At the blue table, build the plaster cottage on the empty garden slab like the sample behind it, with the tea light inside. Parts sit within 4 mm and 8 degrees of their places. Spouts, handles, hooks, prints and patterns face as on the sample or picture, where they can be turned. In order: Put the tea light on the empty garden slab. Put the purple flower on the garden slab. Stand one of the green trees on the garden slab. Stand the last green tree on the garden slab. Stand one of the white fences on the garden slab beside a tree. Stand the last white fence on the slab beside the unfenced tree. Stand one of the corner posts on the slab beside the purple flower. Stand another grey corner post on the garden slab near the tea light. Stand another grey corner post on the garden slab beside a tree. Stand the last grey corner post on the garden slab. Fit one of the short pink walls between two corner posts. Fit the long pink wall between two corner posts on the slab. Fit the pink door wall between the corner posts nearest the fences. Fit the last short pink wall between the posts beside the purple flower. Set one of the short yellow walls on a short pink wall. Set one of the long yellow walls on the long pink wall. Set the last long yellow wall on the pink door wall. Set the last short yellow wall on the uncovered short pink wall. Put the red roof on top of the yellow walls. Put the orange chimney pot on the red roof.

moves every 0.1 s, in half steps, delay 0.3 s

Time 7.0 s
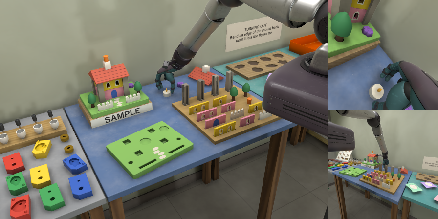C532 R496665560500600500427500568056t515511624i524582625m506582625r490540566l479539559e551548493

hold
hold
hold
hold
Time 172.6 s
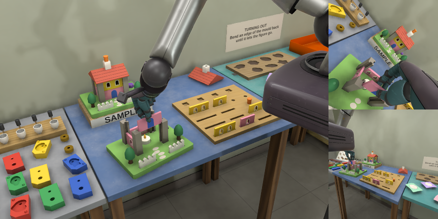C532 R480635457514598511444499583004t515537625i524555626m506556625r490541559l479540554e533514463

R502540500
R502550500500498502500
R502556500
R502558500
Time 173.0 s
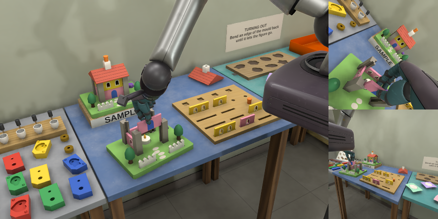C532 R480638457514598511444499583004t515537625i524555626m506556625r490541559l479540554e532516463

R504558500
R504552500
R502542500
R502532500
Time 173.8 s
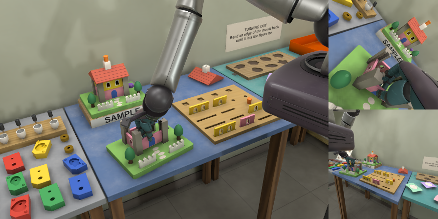C532 R480655457513598511443498582004t515537625i524555626m506556625r490541559l479540554e526529463

Rt501506498i499496499m500498499
Rt500502500i500499500m500499500
Rt500499500i500501500m500501500
Rt500497500i500504500m500503500
Rt500495500i500506500m500506500
Rt500490499i500512499m500511500r500500502l500500502
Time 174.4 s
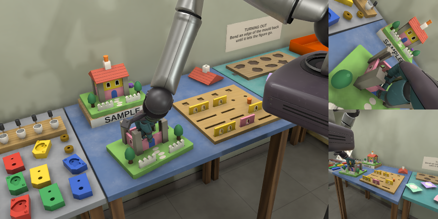C532 R479656457513598511443498582004t515536625i524555626m506556625r490541559l479540554e526530463

Rt500493499i500508499m500507500r500499505l500500503
Rt500497499
Rr500499504l500500502
Rr500500502
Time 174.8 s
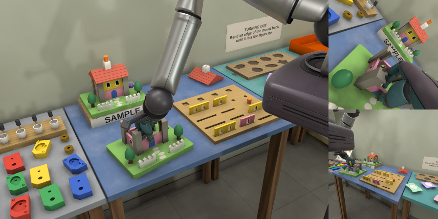C532 R479656457513598511443498582013t515532625i524560626m506561625r490541559l479540554e525531463

Rr500500502l500500501
R502490500
R502478500l500499501
R504460500
R504444500
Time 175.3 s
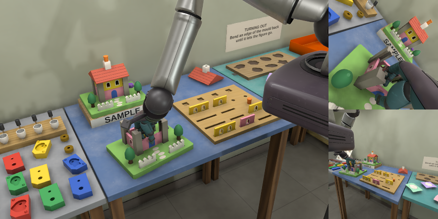C532 R480656457513598511443498582024t515527624i524567625m506566625r490540565l478540558e525531463

R502434500l501500501
R506428500e526446503
R520422505502502498500e534438507
R540420513
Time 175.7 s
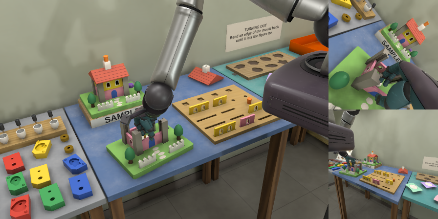C532 R480651457513598511443498582024t515527624i524567625m506566625r490540566l478539559e527526463

R573434526502504498500
R603454535502504496500l500499500
R625482543502504496500
R633502546502506496500
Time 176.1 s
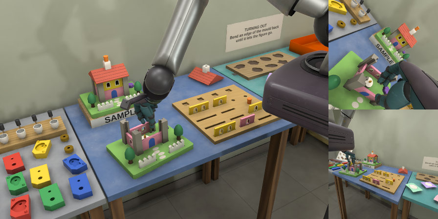C532 R482639458514598512444498583024t515527624i524567625m506566625r490540566l479540559e532516463

R635518548502506496500e545488539
R635526546500506496500e541502545
R635530546500506494500e541508547
R635530546e539514547
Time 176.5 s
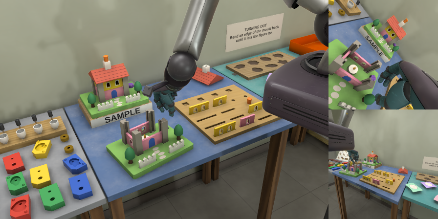C532 R500634465516598513445498584024t515527624i524567625m506566625r490540566l479539559e541507467

R635530546502506496500e539520549
R635530546502506496500e543526553
R633532544502506496500e548530557
R631532544502504496500e554534559
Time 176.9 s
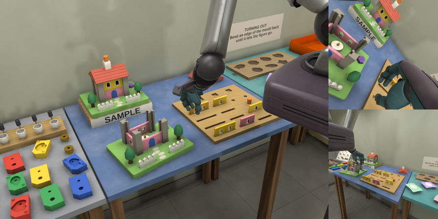C532 R522639472519597512448499586024t515527624i524567625m506566625r490540566l479539559e548508474

R629534542502504496500e556540558
R625534543502504496500e558542556
R615540539502504496500e558550554
R605546535502504496500e551556551
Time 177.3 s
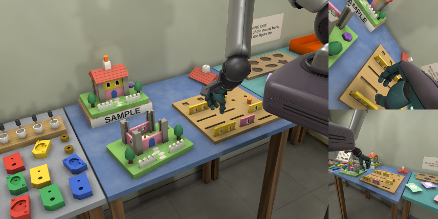C532 R541643479521597512451499587024t515527624i524567625m506566625r490540566l479539559e556512484

R581552526e539564543
R554554516500502498500e525568533
R528548507e511558524
R512538502e502544516
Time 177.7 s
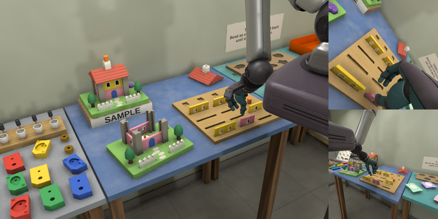C532 R563651487524596513453500588024t515527624i524567625m506566625r490540566l479539559e566520493

R504522500
hold
hold
hold
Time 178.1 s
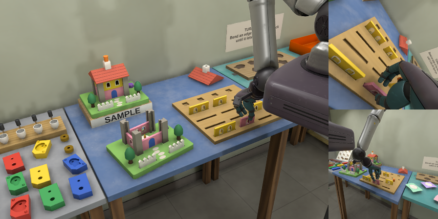C532 R570659489524596512454500589024t515527624i524567625m506566625r490540566l479539559e569530498

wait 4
R500500500
hold
hold
hold
Rt500505500i499495500m500495500
hold
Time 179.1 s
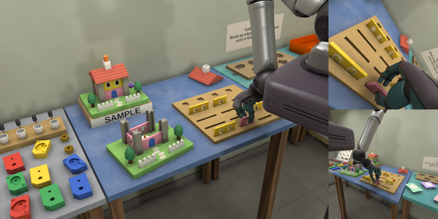C532 R570660489525596513454500589024t515527624i524567625m506566625r490540566l479539559e569531498

Ri500495500m500495500
Rt500504500i500495500m500495500
Rt500504500i500495500m500495500
Rt500504500i500495500m500495500
Rt500504500i500495500m500495500
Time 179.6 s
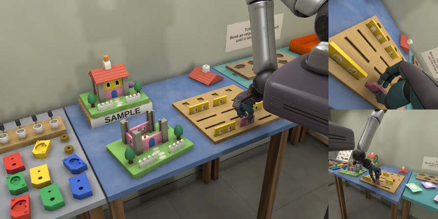C532 R570660489525596513454500589015t515532624i524562625m506561625r490540566l479539559e569531498

Rt500502500i500494500m500495500
Ri500497500m500499500
Rt501507498i499498499m500498499r500500498l500500499
R502498498t501508497m500498498r500500497l501500497
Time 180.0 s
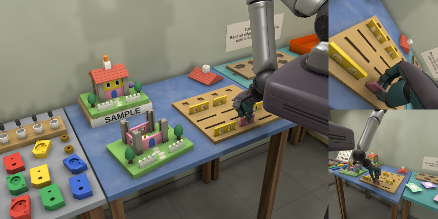C532 R570660489525596513454500589005t515535625i524556626m506556626r490540566l479539559e569531498

R502492498t501509497i499496498m500496498r500500497
R500480498t500508498r500500497l501501497
R498464498r500500497
R494448496502498500500
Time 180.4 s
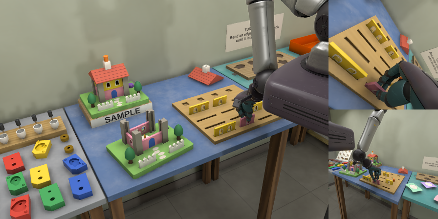C532 R570660489525596513454500589004t515536624i524555626m507555626r490540565l479539558e569531498

R482430495502488500500r500501498l500501498
R466420491500478500500
R446422488500468500500
R434434484500460500500t501508498r500501499
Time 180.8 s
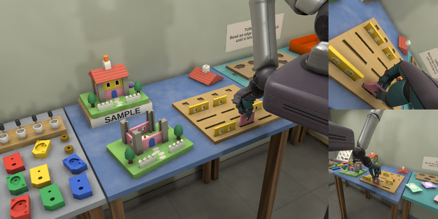C532 R570657489525596513453500589004t515536625i524554626m507555626r490540561l479540555e569526496

R423448482500454500500e491432452
R421460482500452500500e493446458
R421470482500452500500
R421476482500452500500
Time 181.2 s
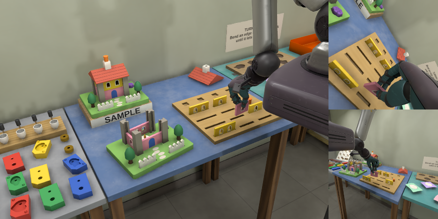C532 R562643488522596517440500580004t515536625i524554626m507555626r490541560l479541554e567510488

R421478482500452500500
R421480482500452502500
R419482482500452502500
R422482484500452502500
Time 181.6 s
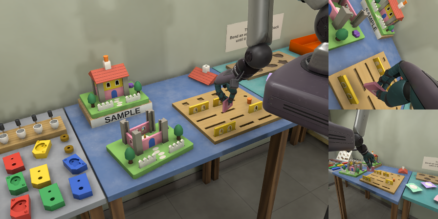C532 R549638485517596522421500561004t515536625i524554626m507555626r490541559l479541554e565502482

R422482484500452500500
R422480484500452500500
R422480484500452500500
R421482482498450500500
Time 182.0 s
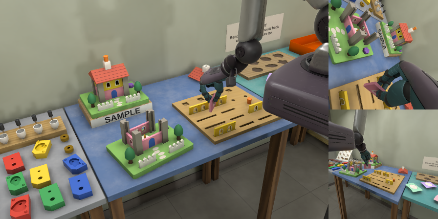C532 R535635483510596526407500537004t515536625i524554626m507555626r490541559l479541554e564498477

R424482484498452500500
R424480484500452502500
R424480486500452502500
R422482484500452502500
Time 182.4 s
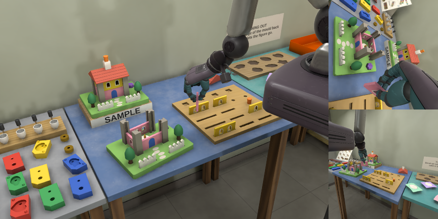C532 R521632480503596528400501510004t515536625i524554626m507555626r490541559l479541554e564495475

R422484484498452500500
R422486486500452500500
R422490486500452500500
R424496488500454502500
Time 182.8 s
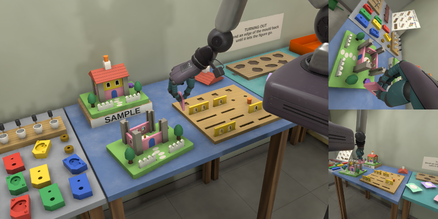C532 R507629477495596528402500482003t515536625i524554626m507555626r490541559l479541554e567496477

R434508490500460502500
R446518492500466502500
R466524493500478502500
R484524494
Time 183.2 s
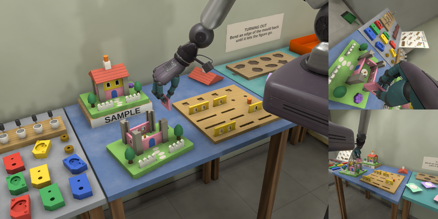C532 R495627475489596526409501459003t515536625i524554626m507555626r490541559l479541554e572503485

hold
R502508498t502508498i499497499m499495498
hold
hold
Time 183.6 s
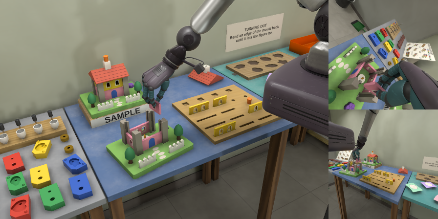C532 R486631474484596523418500443003t515536625i524554626m507555626r490541559l479541554e574516494

hold
R506500498498494500500
R508502498498490500500
R510504500
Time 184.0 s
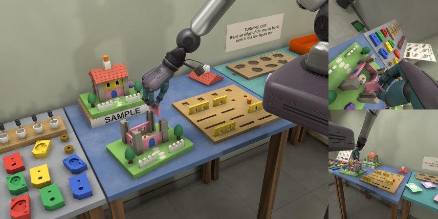C532 R486632474484596523418500442004t516536625i524555626m506554626r490541559l479541554e574517494

R506504500
R504506498500498500500
R502506498
R502506498
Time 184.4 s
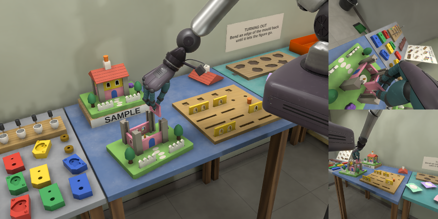C532 R487632474483596522420500440004t516536625i524555626m506554626r490541559l479541554e577520497

R502506498
R502506498
R502506498
R502506500t500508497m500496498
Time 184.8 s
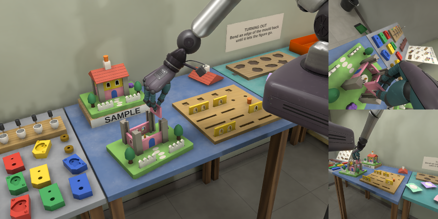C532 R487634474483596521421500439004t516536625i524555626m506554626r490541559l479541554e577522498

R502506500
hold
R502502498
hold
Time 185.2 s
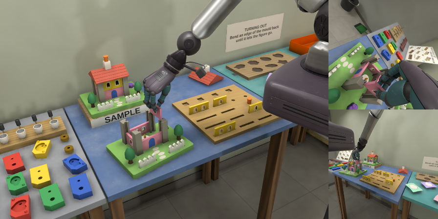C532 R487635474483596521421500439003t516536625i524555626m506554626r490541559l479541554e577522498

hold
hold
R502506500500500502500
R502514500500498502500
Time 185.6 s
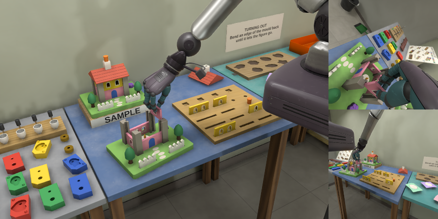C532 R487636474483596521421500439003t515536624i524555626m507554626r490541559l479541554e576523498

R504528500500498504500
R504540500500498504500
R504550500
R502556498
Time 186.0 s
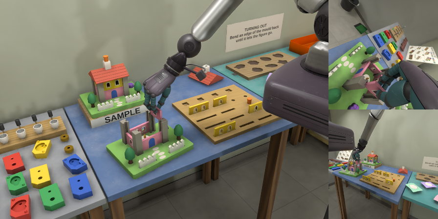C532 R487637474482596521421499438003t515536624i524555626m507554626r490541559l479541554e576524498

R502558498
R502558498
R502552498
R502544498
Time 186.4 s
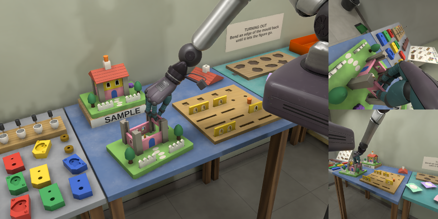C532 R487646474481596521422498438003t515536624i524555626m507554626r490541559l479541554e575530500

R502532500
R502522500
R502514500
hold
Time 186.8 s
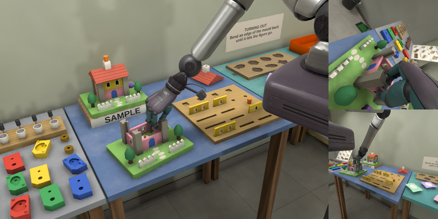C532 R487654473481596521422498438003t515536624i524555626m507554626r490541559l479541554e572537501

hold
hold
Rt500504499i500498499m500498499
Rt501500500i500500501m500500501
Rt500498500i500502500m500502500
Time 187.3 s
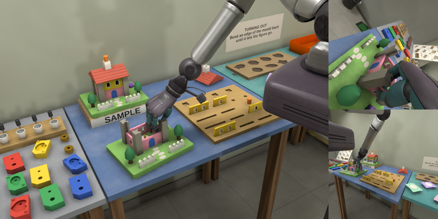C532 R487657474481596521422498438004t515536624i524555626m507554625r490541559l479541554e571540501

Rt500496500i500504500m500504500
Rt500490500i500511499m500512499r500500502l500500501
Rt500492500r500500503
Rt500497500m500507500r500500503l500499502
Ri500502500
R502494500r500500502l500500502
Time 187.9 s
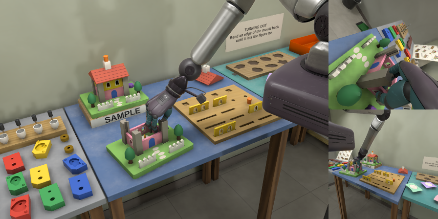C532 R487657474481596521422498438010t515532624i524558626m507557626r490541559l479541554e571540501

R502486500l500500502
R502472500r500500502
R502454498l500500502
R502440498r500499501
